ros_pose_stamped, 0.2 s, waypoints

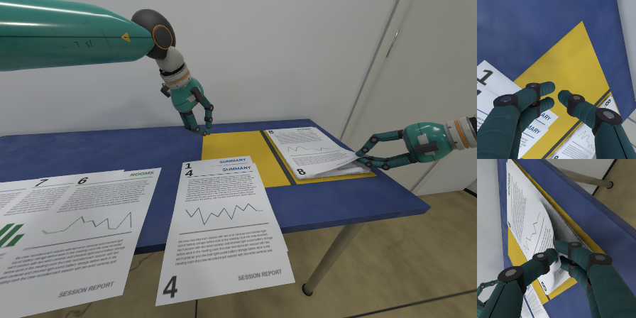R 562 -348 795, 54 51 -67, -47 -47 -75, 0, tips 0 -7 147, 12 5 148, -12 6 148. L 641 97 843, 36 -23 -90, 77 -48 43, 3, tips 0 11 145, 12 -10 147, -12 -10 147. Base. Head 0 35. Camera 196 0 1039, 82 0 -57, 0 -100 0
right_pose: {position: {x: 0.5622, y: -0.3476, z: 0.7947}, orientation: {x: -0.840, y: 0.355, z: -0.163, w: 0.375}}
right_gripper: {position: 0.0000}
right_thumb: {thumb_x: 0.0000, thumb_y: -0.0071, thumb_z: 0.1470}
right_index: {index_x: 0.0115, index_y: 0.0052, index_z: 0.1478}
right_middle: {middle_x: -0.0115, middle_y: 0.0056, middle_z: 0.1476}
left_pose: {position: {x: 0.6407, y: 0.0974, z: 0.8435}, orientation: {x: 0.853, y: 0.474, z: 0.101, w: 0.193}}
left_gripper: {position: 0.0034}
left_thumb: {thumb_x: 0.0000, thumb_y: 0.0105, thumb_z: 0.1450}
left_index: {index_x: 0.0115, index_y: -0.0099, index_z: 0.1466}
left_middle: {middle_x: -0.0115, middle_y: -0.0101, middle_z: 0.1466}
base: {forward: 0.0000, left: 0.0000, turn_left: 0.000}
head: {pan: 0.000, tilt: 0.611}

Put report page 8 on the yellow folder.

right_pose: {position: {x: 0.5624, y: -0.3481, z: 0.7936}, orientation: {x: -0.841, y: 0.355, z: -0.166, w: 0.372}}
right_thumb: {thumb_x: 0.0000, thumb_y: 0.0004, thumb_z: 0.1434}
right_index: {index_x: 0.0115, index_y: -0.0007, index_z: 0.1454}
right_middle: {middle_x: -0.0115, middle_y: -0.0001, middle_z: 0.1453}
left_pose: {position: {x: 0.6408, y: 0.0972, z: 0.8432}, orientation: {x: 0.853, y: 0.474, z: 0.101, w: 0.193}}
left_gripper: {position: 0.0036}
left_thumb: {thumb_x: 0.0000, thumb_y: 0.0107, thumb_z: 0.1451}
left_index: {index_x: 0.0115, index_y: -0.0103, index_z: 0.1464}
left_middle: {middle_x: -0.0115, middle_y: -0.0097, middle_z: 0.1465}
base: {forward: 0.0000, left: 0.0001, turn_left: 0.000}
